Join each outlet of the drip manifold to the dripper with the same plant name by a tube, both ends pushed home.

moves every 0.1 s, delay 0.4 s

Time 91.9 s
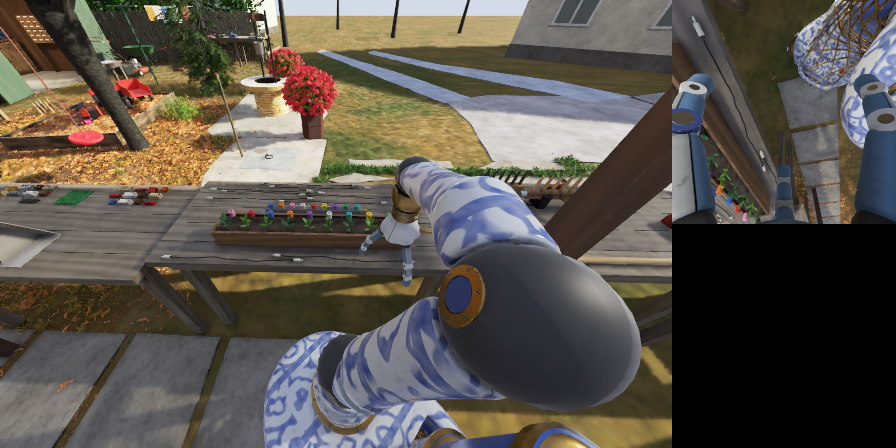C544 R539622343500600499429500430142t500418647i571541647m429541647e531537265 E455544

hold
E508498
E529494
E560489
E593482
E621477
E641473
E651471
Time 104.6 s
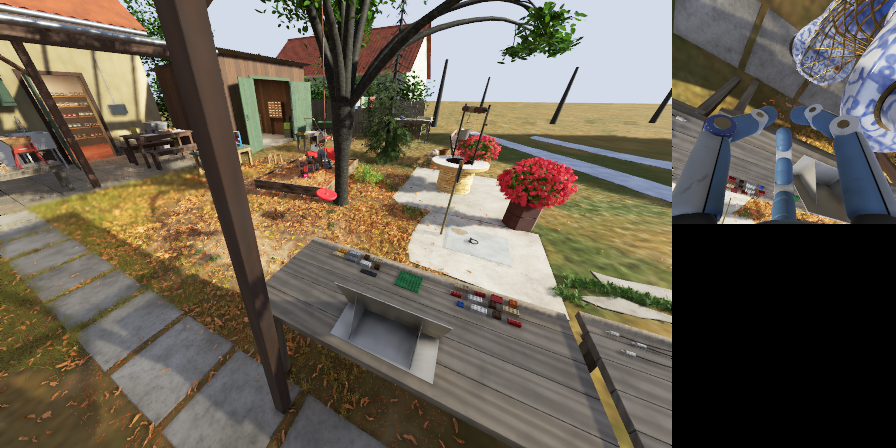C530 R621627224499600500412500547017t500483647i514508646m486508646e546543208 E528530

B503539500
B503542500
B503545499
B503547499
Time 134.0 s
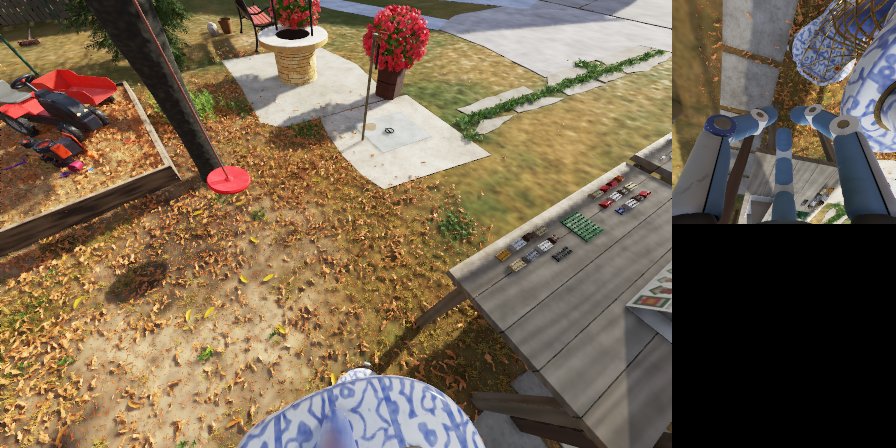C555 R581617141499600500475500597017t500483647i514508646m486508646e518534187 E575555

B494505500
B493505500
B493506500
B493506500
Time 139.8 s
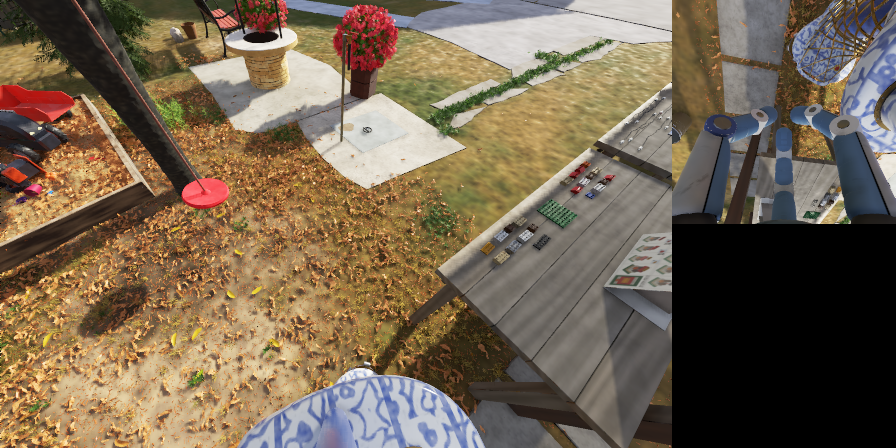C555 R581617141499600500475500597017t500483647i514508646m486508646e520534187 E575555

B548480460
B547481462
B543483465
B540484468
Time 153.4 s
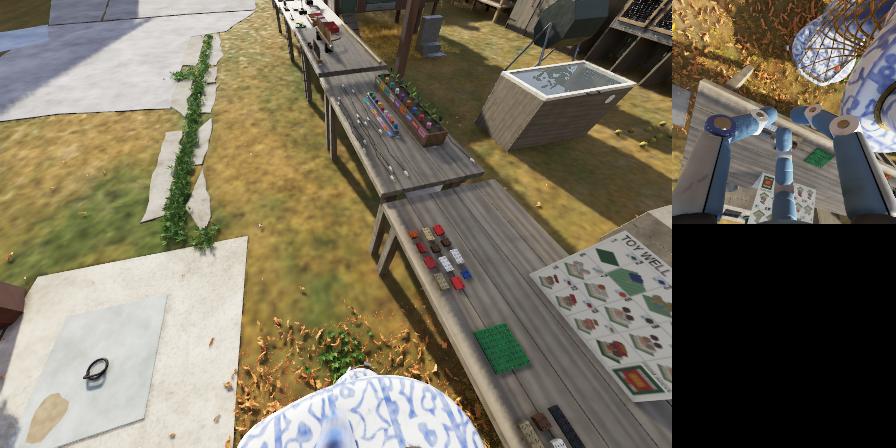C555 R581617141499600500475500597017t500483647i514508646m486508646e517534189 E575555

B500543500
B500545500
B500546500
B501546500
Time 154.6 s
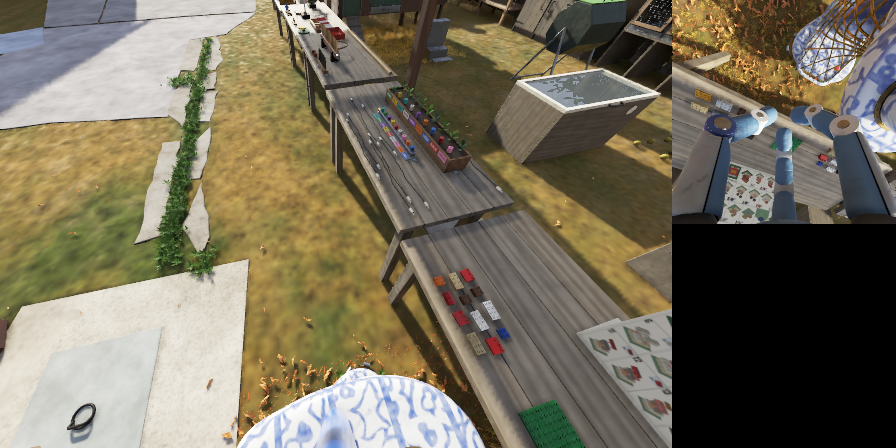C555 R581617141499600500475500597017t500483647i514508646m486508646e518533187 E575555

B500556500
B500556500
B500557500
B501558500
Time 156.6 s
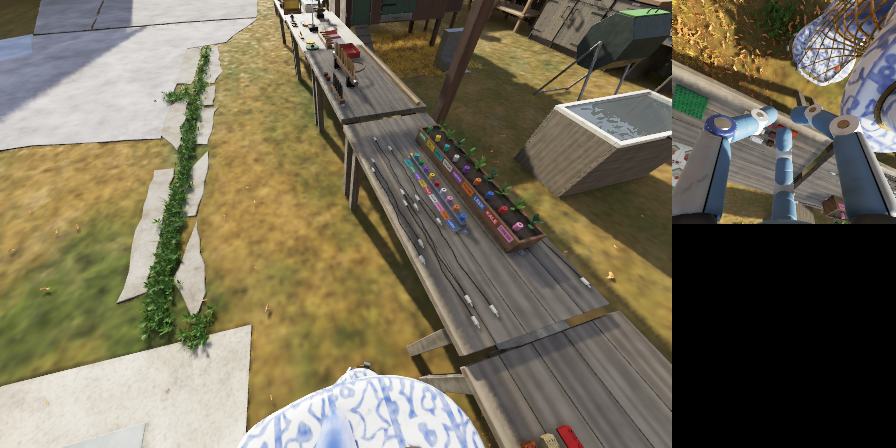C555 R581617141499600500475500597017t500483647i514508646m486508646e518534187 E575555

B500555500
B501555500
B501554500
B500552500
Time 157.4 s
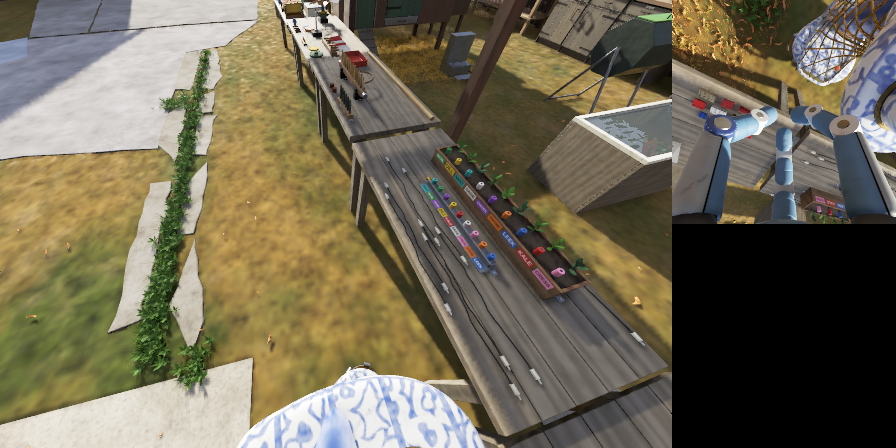C555 R581617141499600500475500597017t500483647i514508646m486508646e517534190 E575555

B500547500
B500546500
B500544500
B500543500
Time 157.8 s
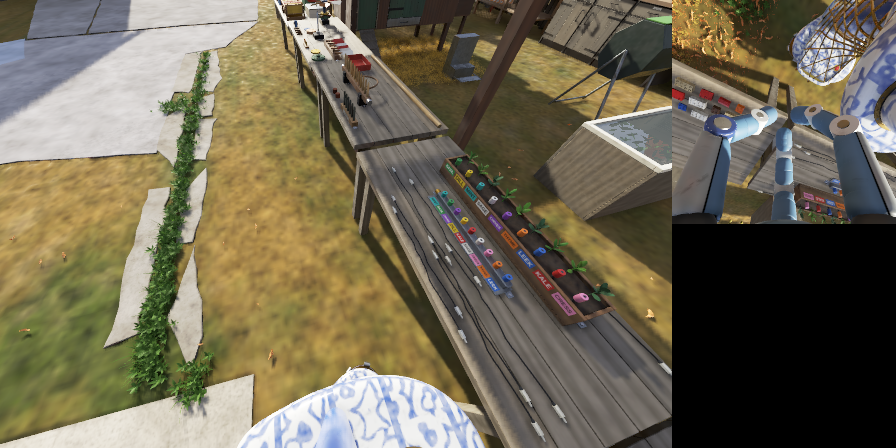C555 R581617141499600500475500597017t500483647i514508646m486508646e517533186 E575555

B500541500
B501540500
B501538500
B500536500
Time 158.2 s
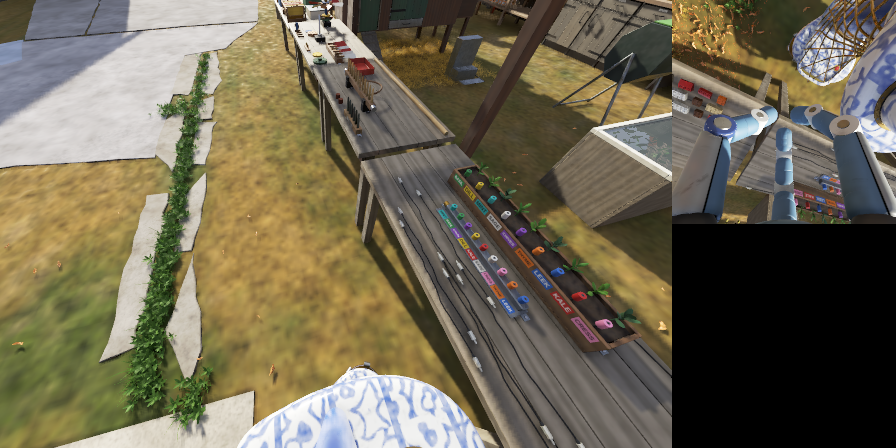C555 R581617141499600500475500597017t500483647i514508646m486508646e517534189 E575555

B500535500
B500534500
B500532501
B500530501
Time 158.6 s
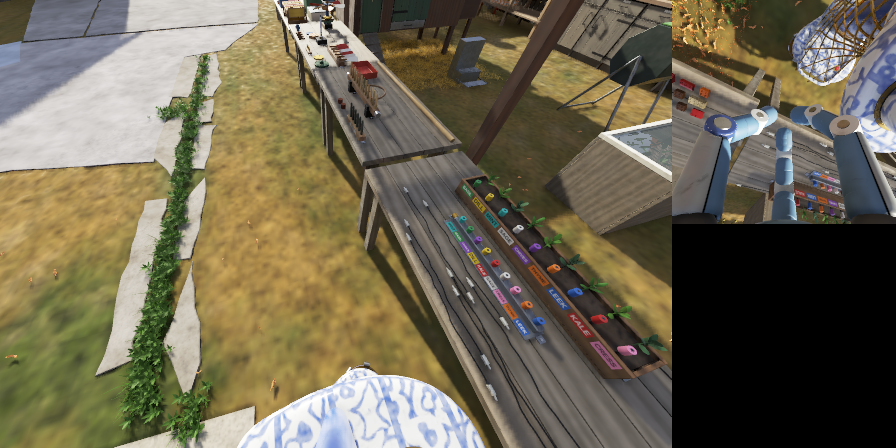C555 R581617141499600500475500597017t500483647i514508646m486508646e517534187 E575555

B500528500
B500526499
B500524500
B501523500
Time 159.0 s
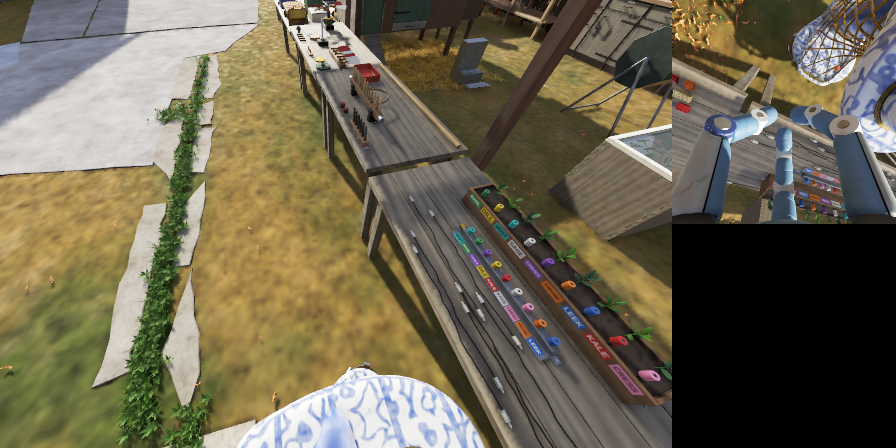C555 R581617141499600500475500597017t500483647i514508646m486508646e517534187 E575555

B501521500
B500519500
B500516500
B500514500
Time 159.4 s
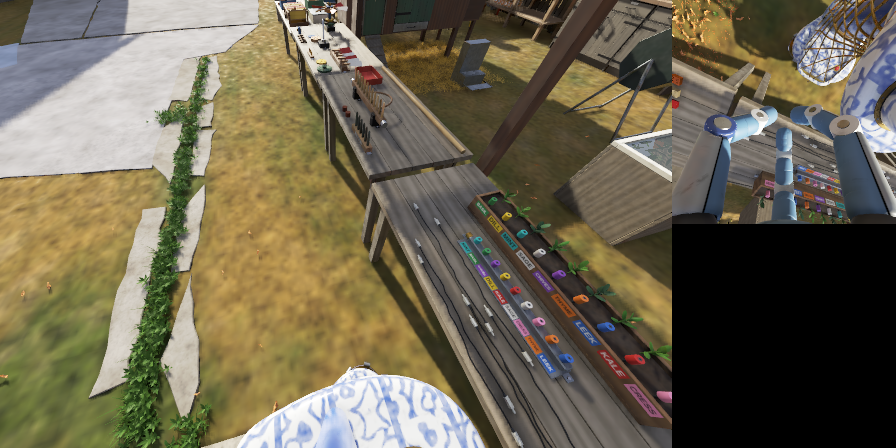C555 R581617141499600500475500597017t500483647i514508646m486508646e517534188 E575555

B500513500
B500511500
B500509500
B500506500
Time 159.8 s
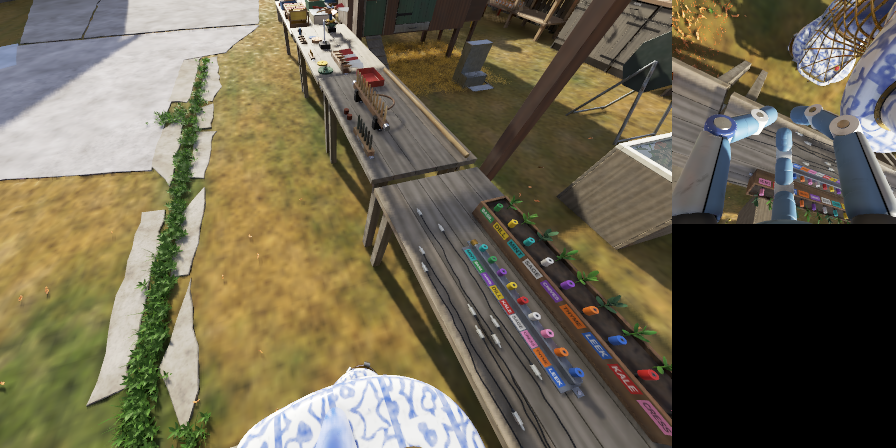C555 R581617141499600500475500597017t500483647i514508646m486508646e518534187 E575555

B500504500
hold
hold
hold
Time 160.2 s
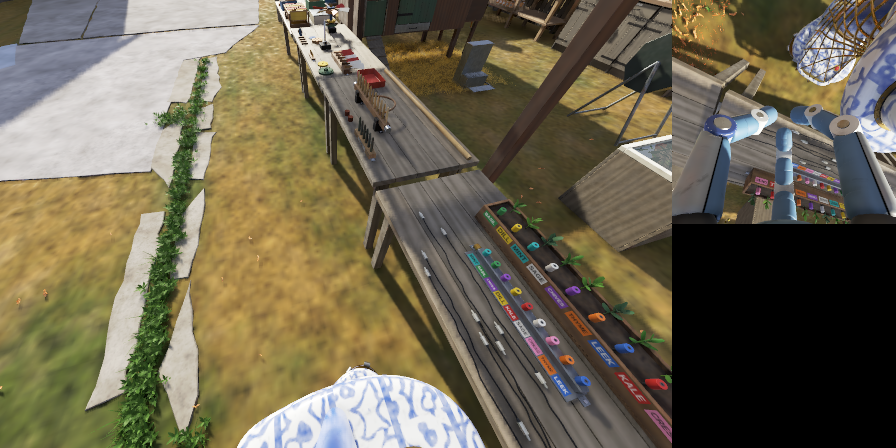C555 R581617141499600500475500597017t500483647i514508646m486508646e517534187 E575555

E493500
E474499
E444497
E411495
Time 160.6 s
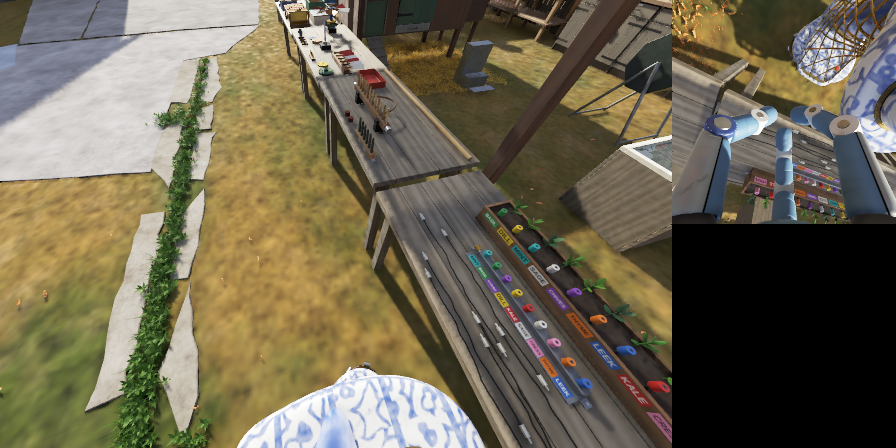C555 R581617141499600500475500597017t500483647i514508646m486508646e517534187 E575555

E381494
E359493
E347492
E347492
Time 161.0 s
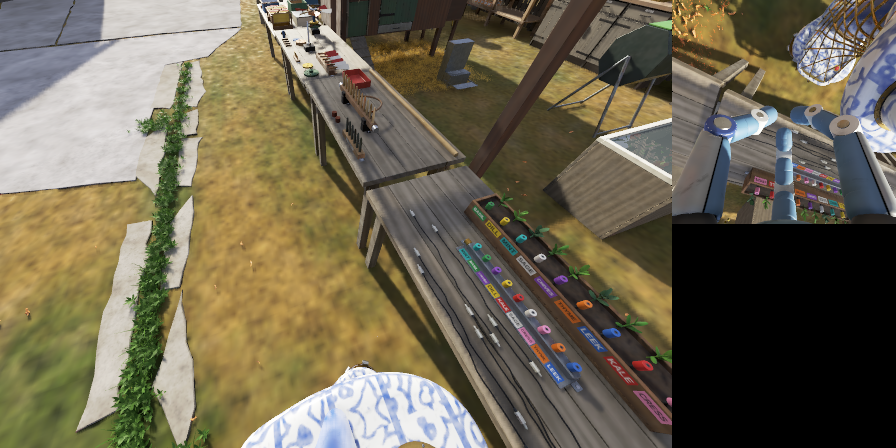C555 R586617146499600500469500595017t500483647i514508646m486508646e520534188 E572555

E357493
E377494
E406495
E441497
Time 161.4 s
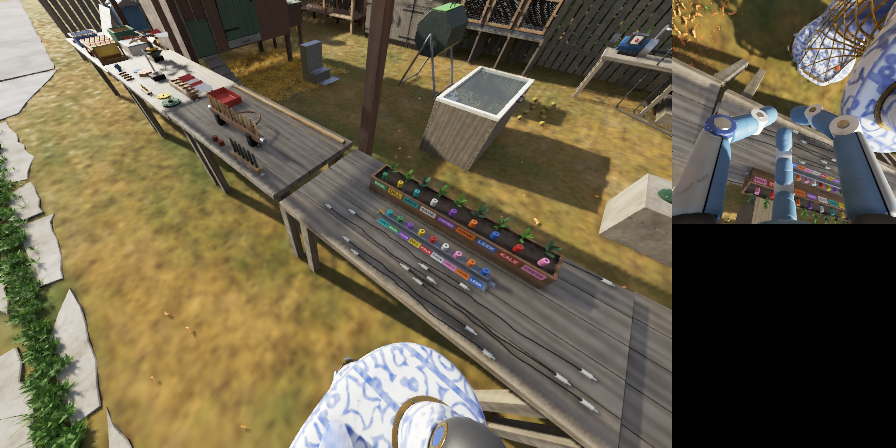C553 R619618207499600500421500562017t500483647i514508646m486508646e541534205 E538553

hold
hold
hold
hold
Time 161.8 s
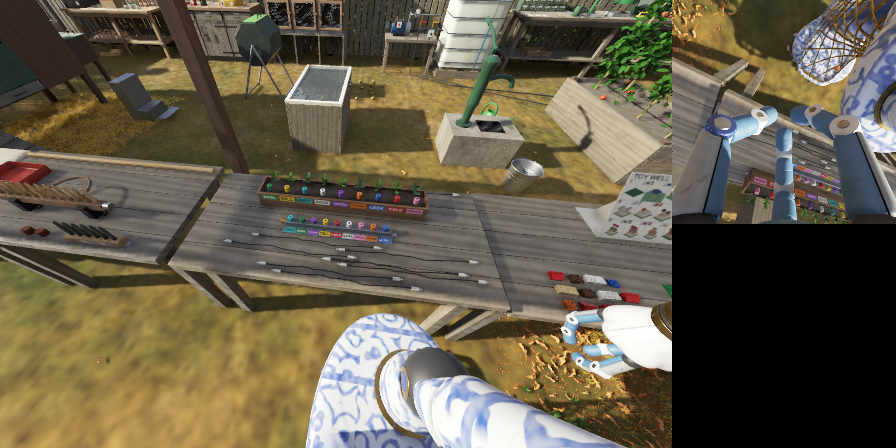C552 R613618273500600499401500511017t500483647i514508646m486508646e548535230 E506551

hold
hold
hold
B502501500
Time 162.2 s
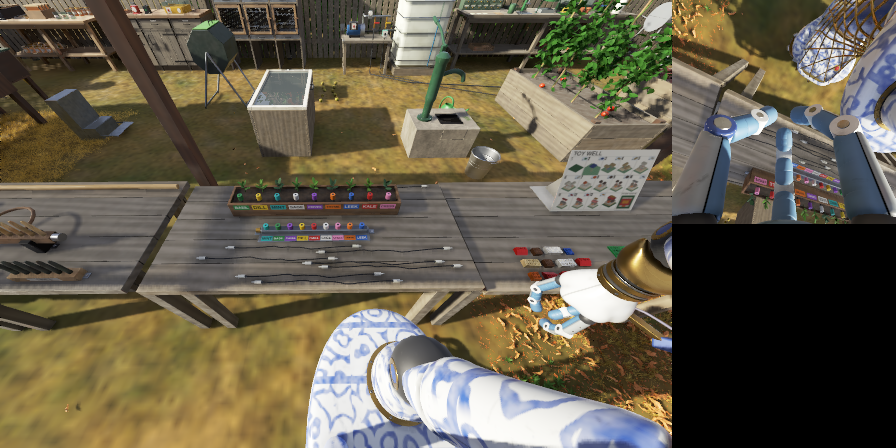C551 R608618285500600499400500500017t500483647i514508646m486508646e548535235 E500551

B508504500
B515506500
B521509500
B526512501
B532514501
B537516501
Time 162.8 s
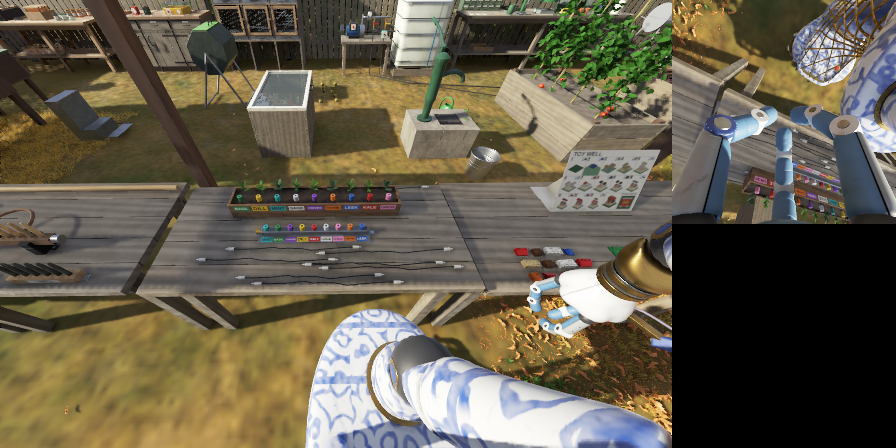C551 R608619285500600499400500500017t500483647i514508646m486508646e548535234 E500551

B542518500
B545520500
B548521501
B549521501
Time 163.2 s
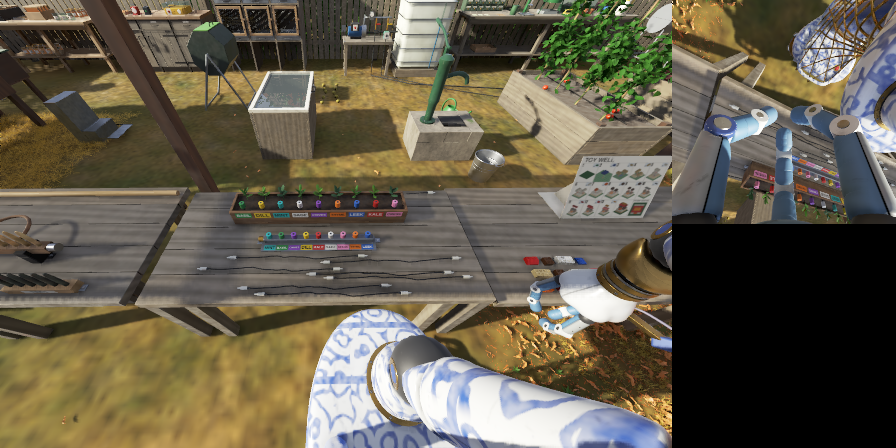C551 R608618285500600499400500500017t500483647i514508646m486508646e549535233 E500551

B551522501
B551522501
B551522501
B550521500
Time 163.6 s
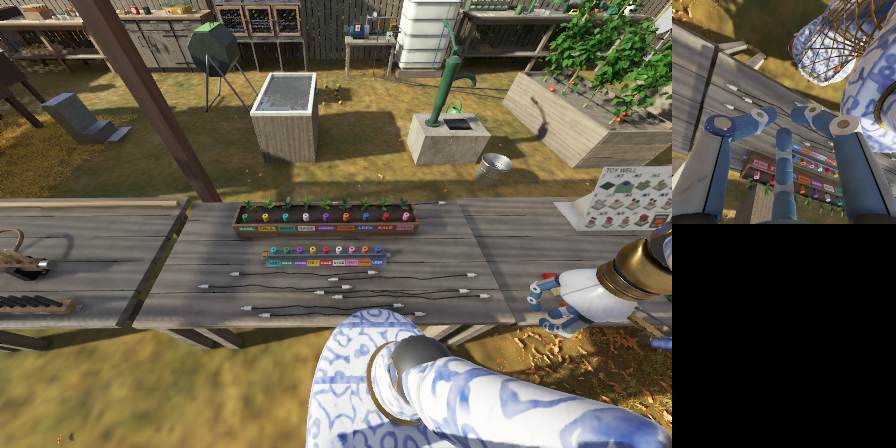C551 R608618285500600499400500500017t500483647i514508646m486508646e549535232 E500551

B547520500
B544519501
B540518501
B535516501
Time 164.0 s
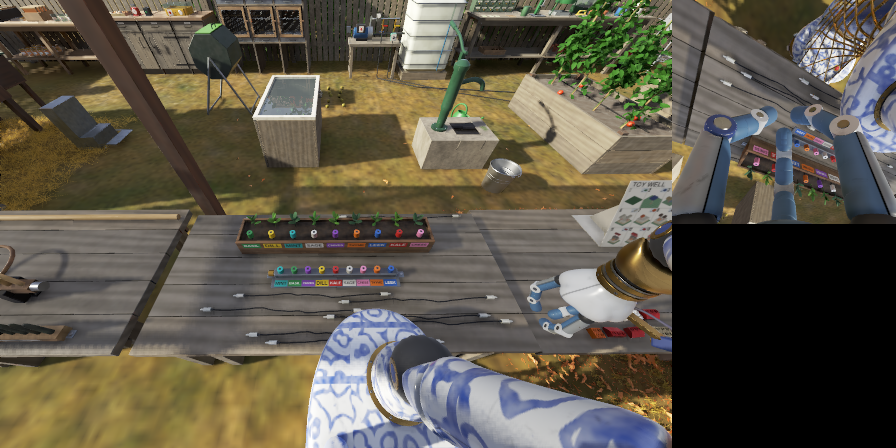C551 R608618285500600499400500500017t500483647i514508646m486508646e549535232 E500551

B531513500
B525511500
B519508500
B513506501
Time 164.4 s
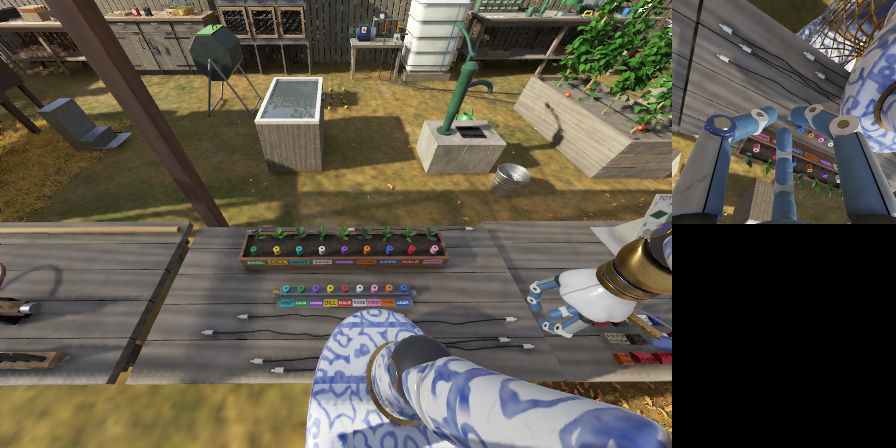C551 R608618285500600499400500500017t500483647i514508646m486508646e549535233 E500551

hold
hold
hold
hold
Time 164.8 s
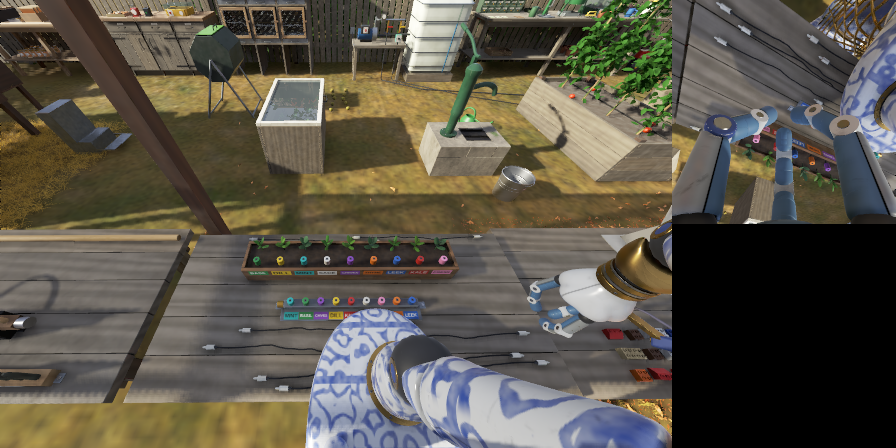C551 R608618285500600499400500500017t500483647i514508646m486508646e549535234 E500551

hold
R504507514500500497500
R509514528500499494500
R512521543500499492500
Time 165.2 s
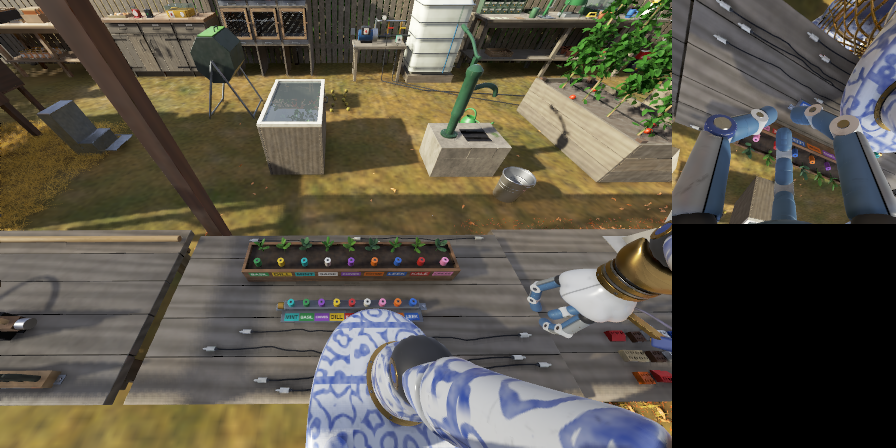C551 R608618285500600499400500500017t500483647i514508646m486508646e548535235 E500551

R514525550500500491500
R516525554500500490500
R518524556500500490500e480509599
R519524557500500491500e490519584
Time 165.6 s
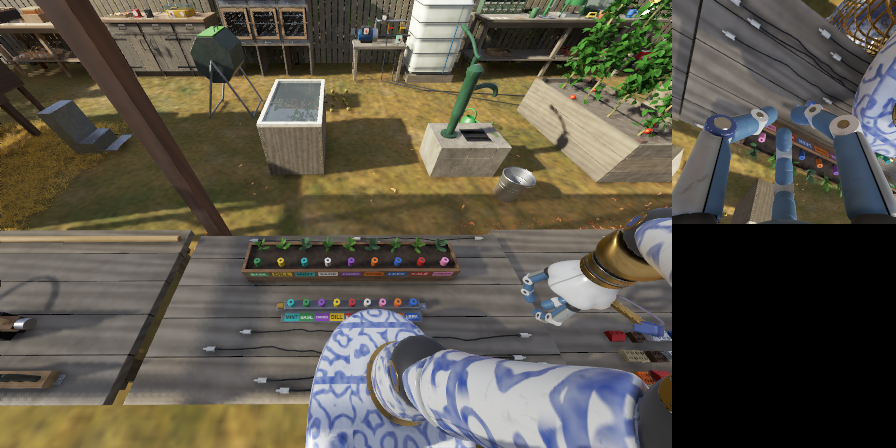C551 R611623293505600499400505499017t500483647i514508646m486508646e549533241 E500551

R520523556501500492500e499523568
R519520557501500492500e501525557
R517519558501500491500e501527550
R517519558501499490500e499529545
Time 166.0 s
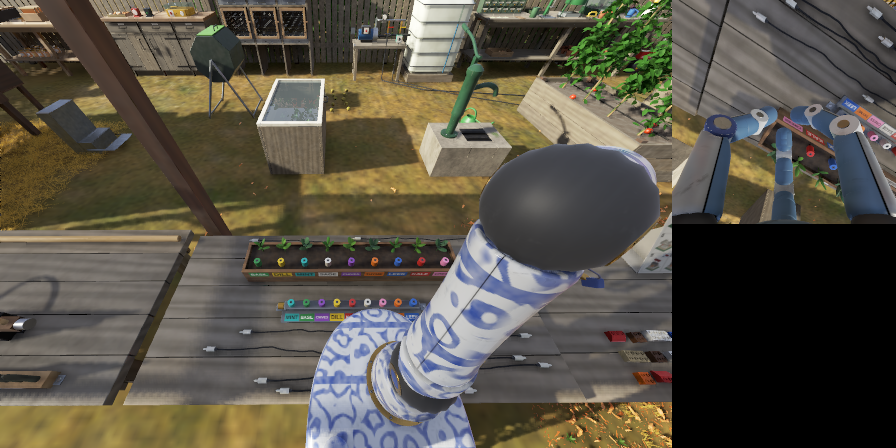C551 R618633315518598497402518499017t500483647i514508646m486508646e544532279 E500551

R517519558502498488500e497532542
R517520558502498486500
R516523557502497485500
R515529554502497485500
